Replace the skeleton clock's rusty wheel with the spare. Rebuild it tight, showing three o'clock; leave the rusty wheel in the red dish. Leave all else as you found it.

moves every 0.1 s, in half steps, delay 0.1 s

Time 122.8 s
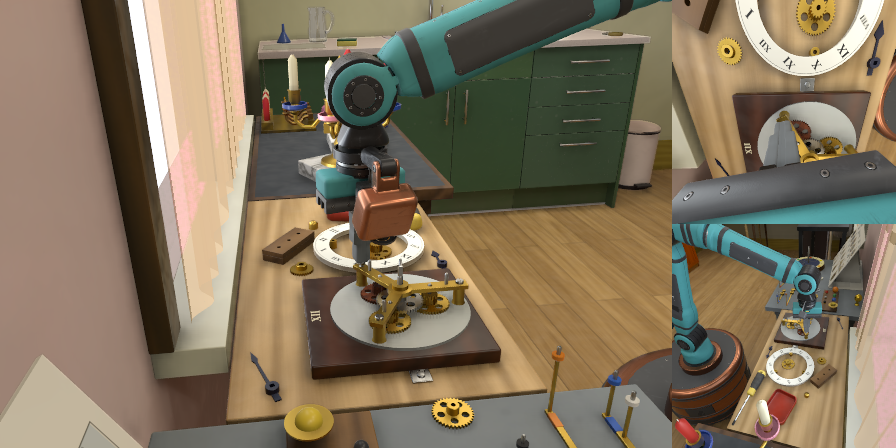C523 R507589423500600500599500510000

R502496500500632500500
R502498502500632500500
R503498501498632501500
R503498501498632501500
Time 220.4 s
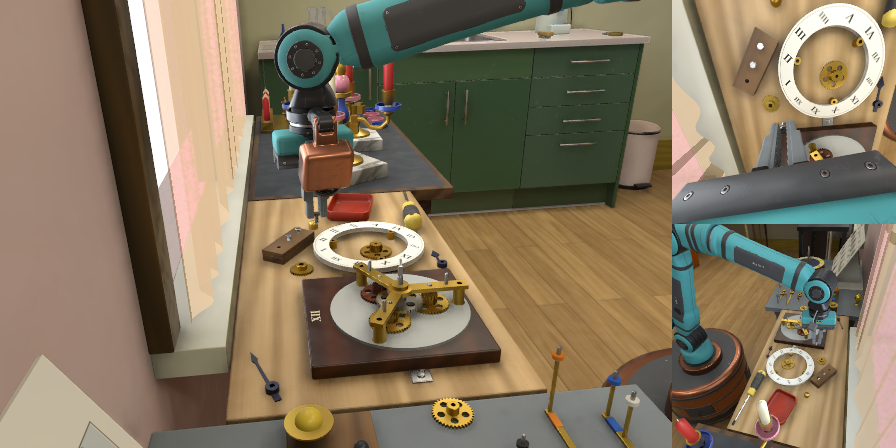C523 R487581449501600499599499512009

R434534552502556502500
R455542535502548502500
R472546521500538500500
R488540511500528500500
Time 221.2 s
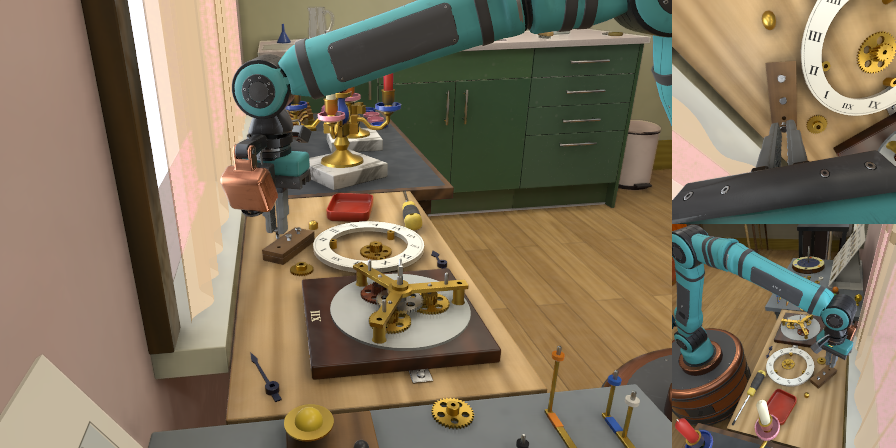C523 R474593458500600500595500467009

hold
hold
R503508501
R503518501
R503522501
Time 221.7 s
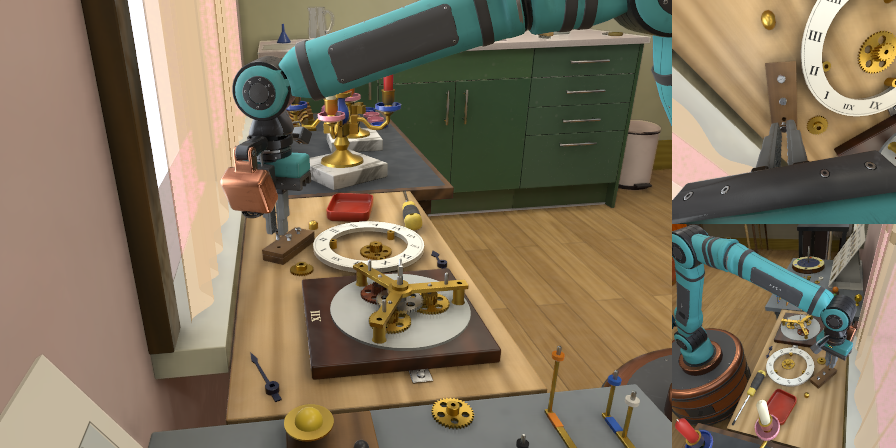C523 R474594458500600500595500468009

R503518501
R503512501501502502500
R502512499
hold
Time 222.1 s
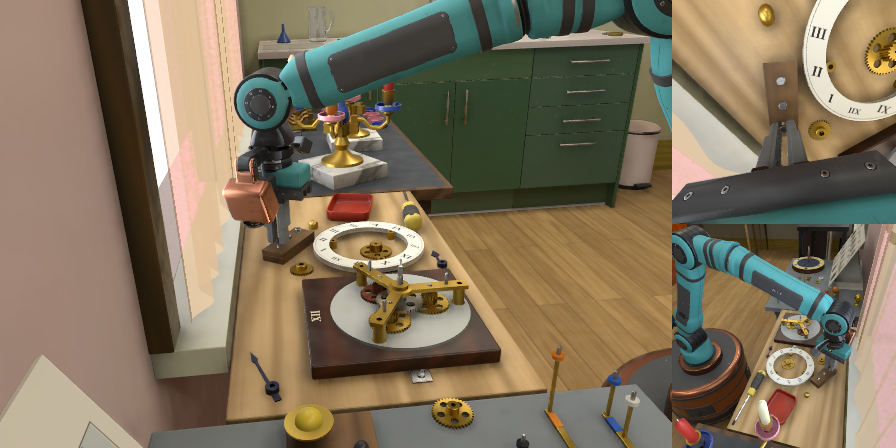C523 R474598459500600500594500467009

hold
hold
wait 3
R501500502500500500510
R501500502500500500507
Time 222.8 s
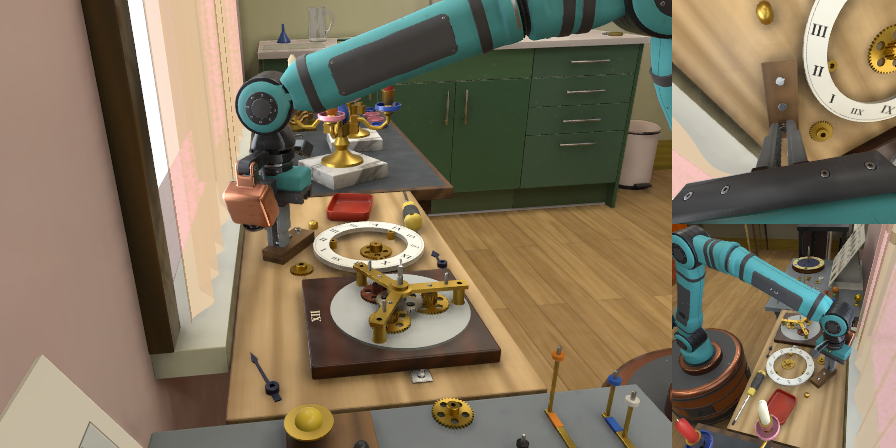C523 R474598458500600500594500467009

hold
hold
hold
hold
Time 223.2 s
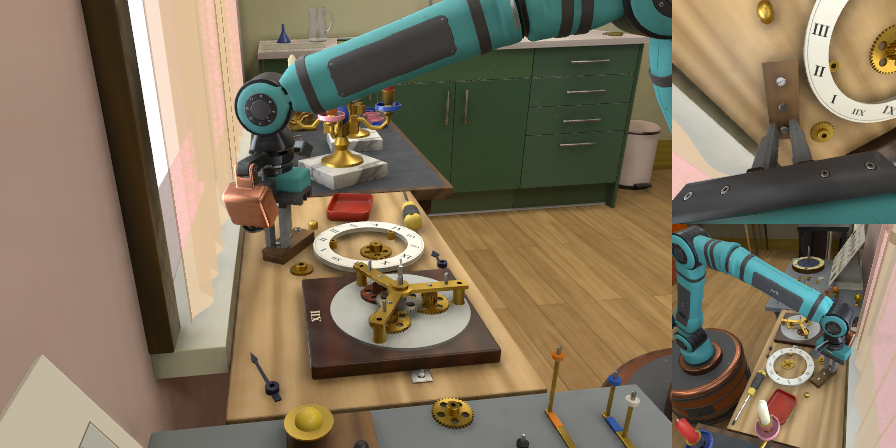C523 R474599459500600500594500467016

R502496499
hold
hold
R503488501
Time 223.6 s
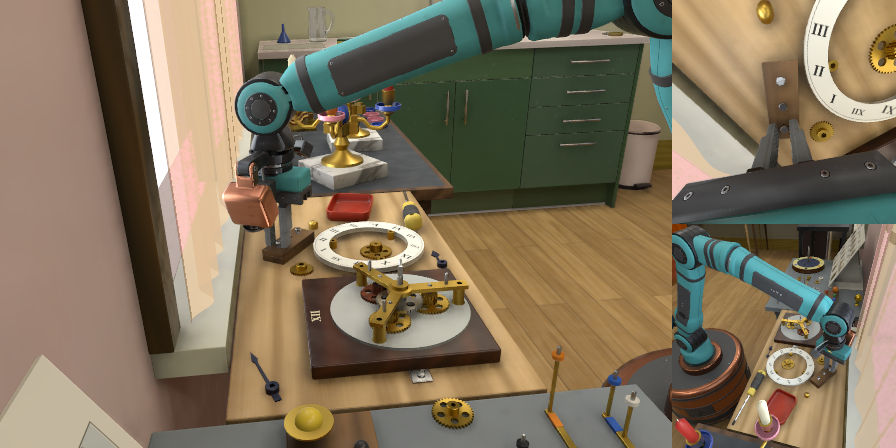C523 R474598458500600500594500467016

R503474501
R504454499
R506436494498504501517
R517418481498510501500
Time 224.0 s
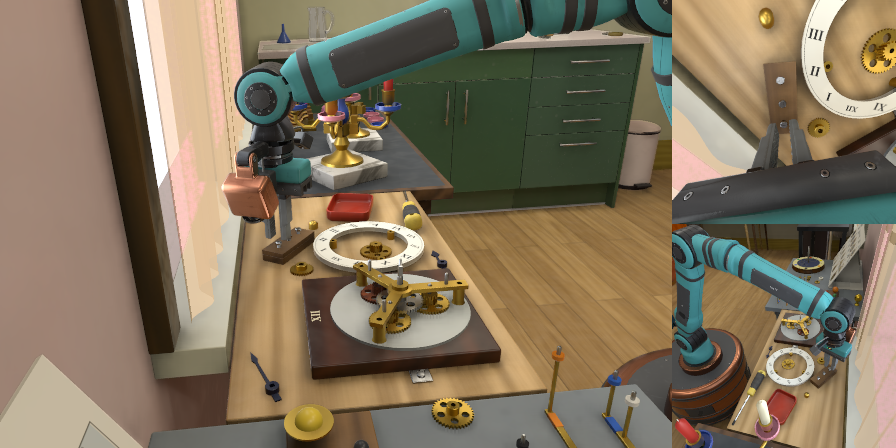C523 R475592458500600500594500466018

R531412468500520500500
R553422443500536500500
R571442421500554500500
R583468406500576500500
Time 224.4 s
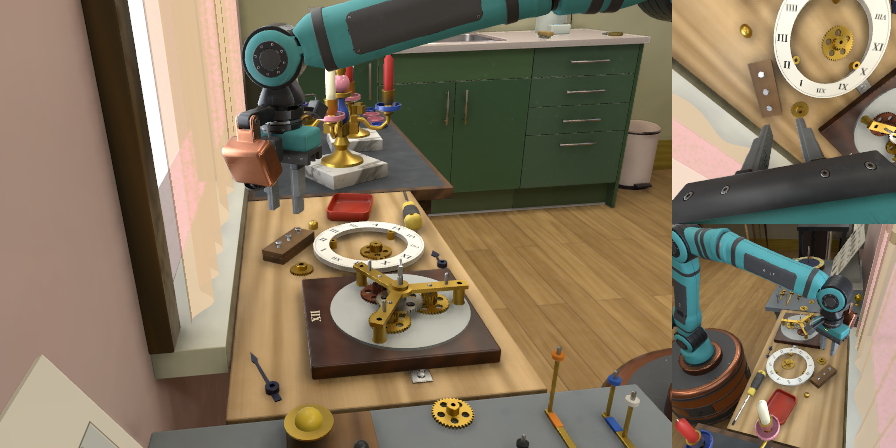C523 R483579449500600500586500448033

R586486403500592500500
R581496409500604500500
R576498415499612499500
R568496423498616499500
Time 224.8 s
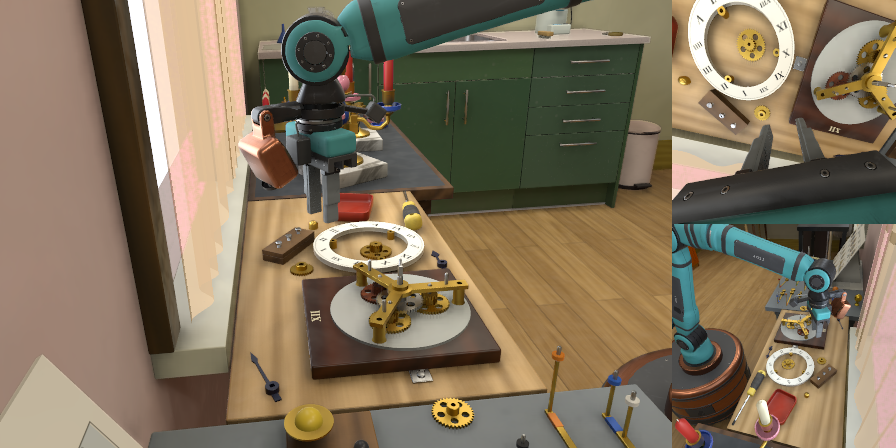C523 R495577434500600501548501412033

R563496431498620499500
R558498436500620500500
R555498440500622500500
R550498444500622500500
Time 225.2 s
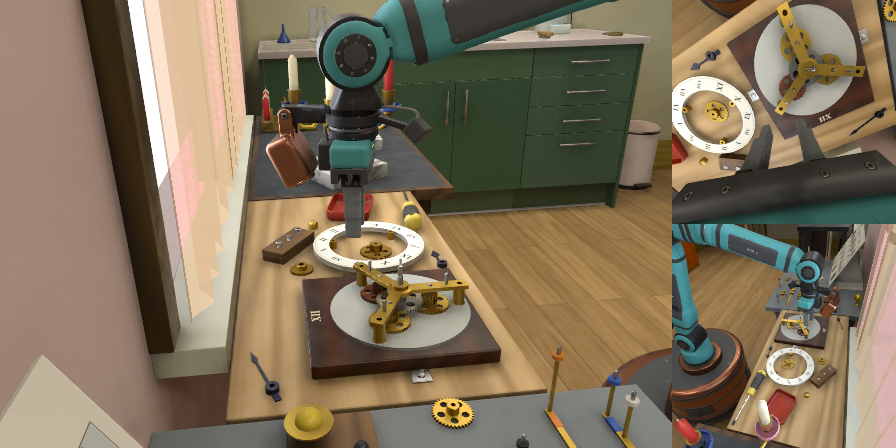C523 R507577420500600500467500406033

R548498449498622501500
R546500452498620501500
R543502455500618500500
R535512462500602500500
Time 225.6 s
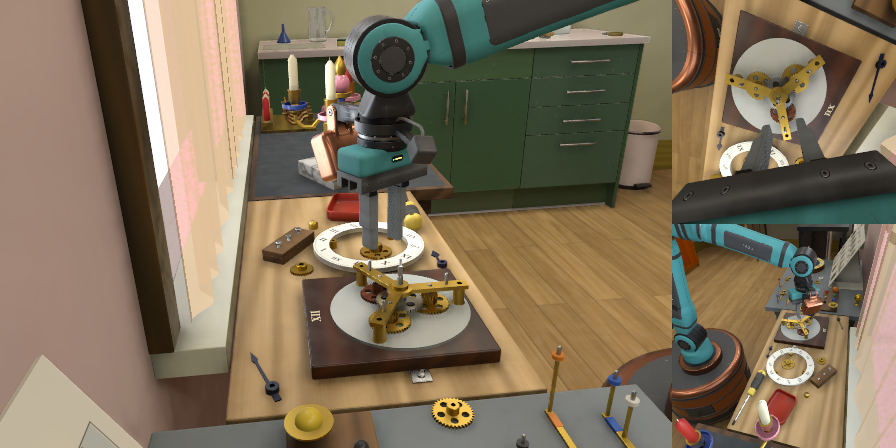C523 R515577412499600500416499445033

R526528473500582500500
R516542484500550500500
R509552494
R504552499
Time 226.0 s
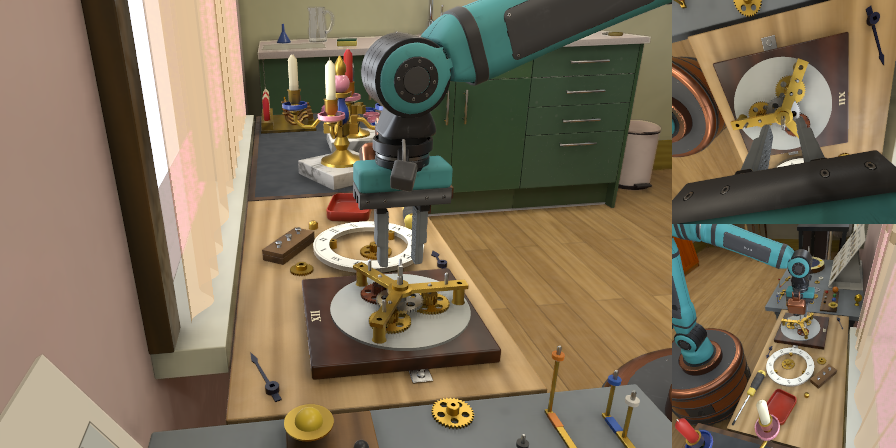C523 R519585407500600500401500490033

R502546502
R502526502498500500500
R502512502
hold
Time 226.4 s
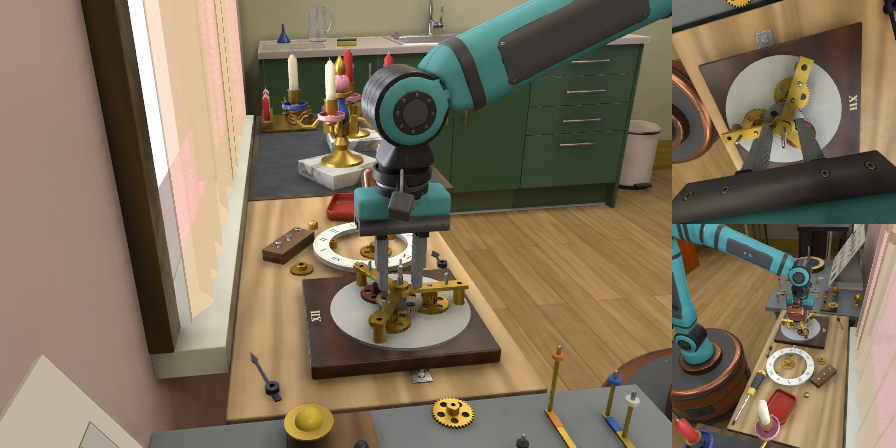C523 R519591407500600500401500490033

hold
hold
R502496500500500500467
hold
hold
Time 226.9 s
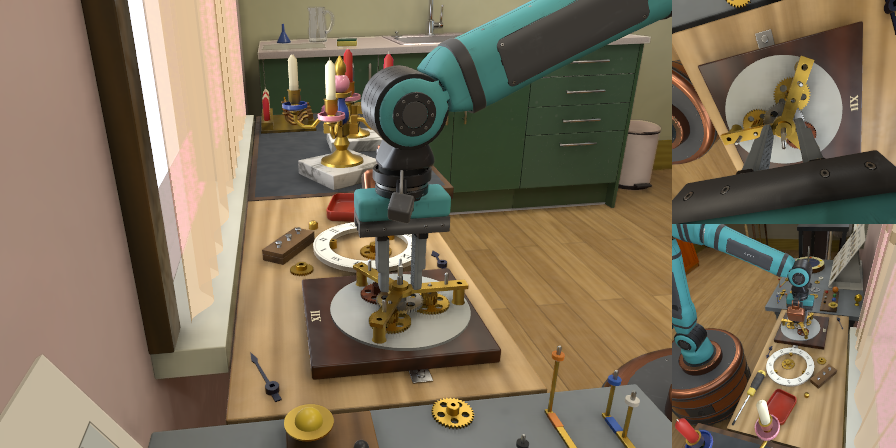C523 R519591407500600500401500490021

hold
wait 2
R502484502
R502468502
R502454502
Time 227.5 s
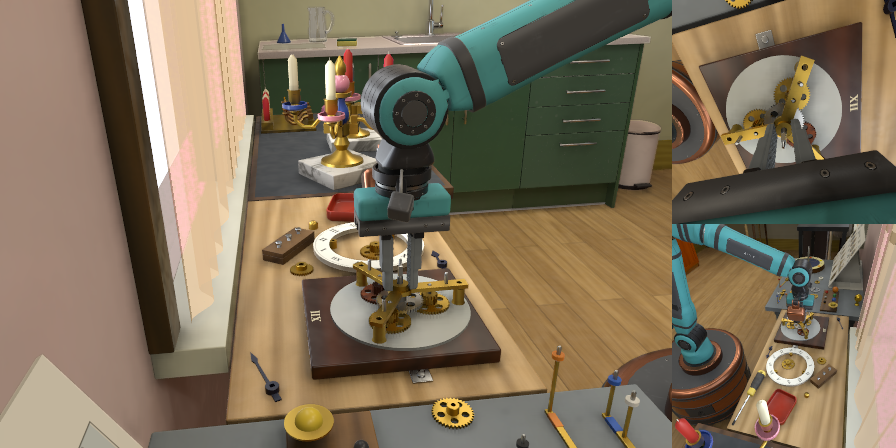C523 R519590407500600500401500490021

R502446500
R502442500
R498442504
R478452516
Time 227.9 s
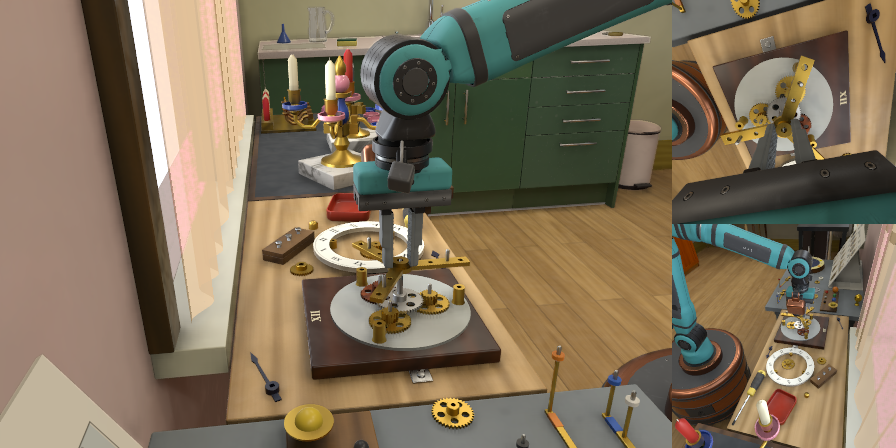C523 R519581407500600500401500490021

R454464534
R426480553
R407488565
R396492572
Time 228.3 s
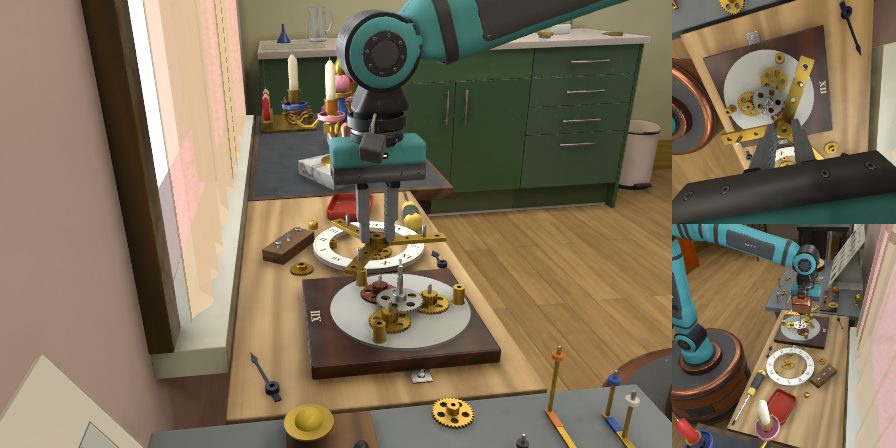C523 R510576413500600499401500490021

R394496574
R394504576
R398516572
R411542563
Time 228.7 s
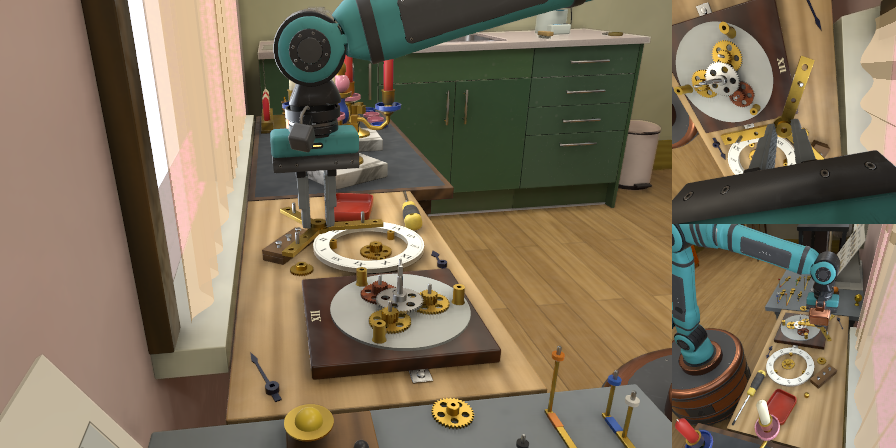C523 R490576427500600499401500490021

R426570553
R450588535502500502500
R471592523
R489580511
